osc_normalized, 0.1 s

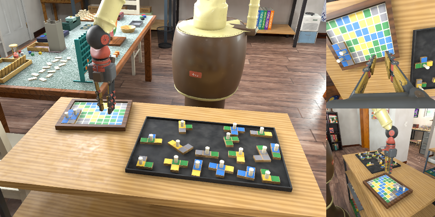R 633 -217 91, 0 0 -100, -19 98 0, 28. Camera 1436 409 668, -78 -37 -51, -43 90 0

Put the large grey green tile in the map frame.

[-0.021, 0.150, -0.001, -0.011, -0.006, 0.042, 0.57]
